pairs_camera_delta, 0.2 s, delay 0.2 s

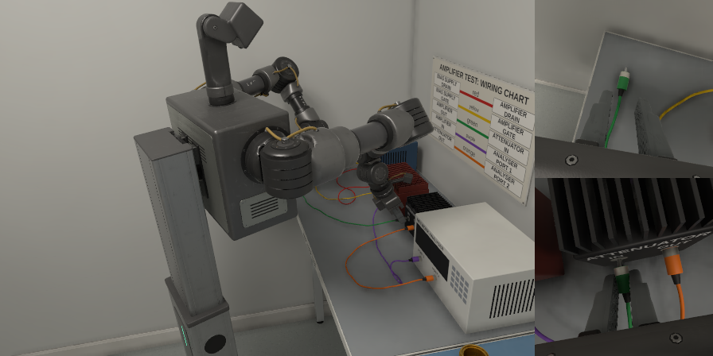R 436 130 1379, 55 71 43, 13 43 -89, 13. L 131 -19 1705, -1 47 88, 98 -17 10, 26. Base. Camera 836, -11 -89 -45

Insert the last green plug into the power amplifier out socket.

R: position x=+11 y=-1 z=+0 rotation rx=-0.1 ry=+0.7 rz=-0.2 grip=-13 | L: position x=+0 y=+0 z=+0 | base forward=+0 left=+0 turn_left=+0.0
